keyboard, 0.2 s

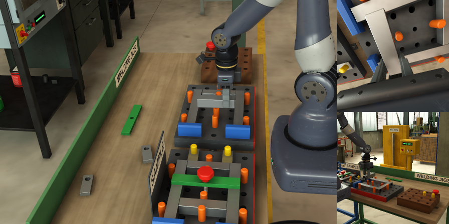R 141 717 1165, 1 100 -1, 18 1 98, 30. Base. Camera 842, -3 54 84, 100 6 0

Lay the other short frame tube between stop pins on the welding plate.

> f16 w1 x10
